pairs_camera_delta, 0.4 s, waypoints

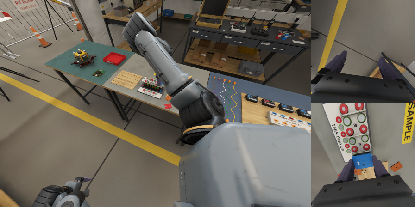R 41 -183 867, 1 56 83, 41 -75 51, 53. L -375 455 531, 0 57 82, -8 82 -57, 94. Base. Head -85 55. Camera 716, 0 -57 -82

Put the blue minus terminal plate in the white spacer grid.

R: position x=+0 y=+8 z=+11 grip=-10 | L: position x=+0 y=+0 z=+0 | base forward=+0 left=+0 turn_left=+0.0 | head pan=+0.1 tilt=+0.0
